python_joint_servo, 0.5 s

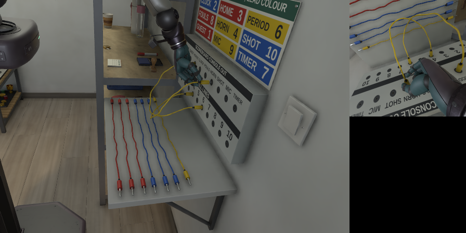R joints -6 52 1 86 -52 22 -68, 682 -31 273, 62 -67 -41, -3 50 -86, 10, tips 15 29 124, 16 64 125, 6 44 71, -10 40 64, -22 40 57. Torso joints 940. Base. Camera 350 -807 607, 28 81 -51, 96 -25 13
arm.servo_j([-0.103, 0.905, 0.015, 1.504, -0.915, 0.382, -1.192])
arm.gripper.move(0.010)
arm.move_thumb(0.015, 0.029, 0.124)
arm.move_index(0.016, 0.064, 0.125)
arm.move_middle(0.006, 0.044, 0.071)
arm.move_ring(-0.010, 0.040, 0.064)
arm.move_little(-0.022, 0.040, 0.057)
torso.move(0.940)
base.move(0.000, 0.000, 0.000)

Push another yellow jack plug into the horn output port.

arm.servo_j([-0.103, 0.904, 0.015, 1.505, -0.916, 0.381, -1.192])
arm.gripper.move(0.000)
arm.move_thumb(0.015, 0.035, 0.124)
arm.move_index(0.016, 0.055, 0.125)
arm.move_middle(0.006, 0.044, 0.074)
arm.move_ring(-0.010, 0.040, 0.066)
arm.move_little(-0.021, 0.039, 0.059)
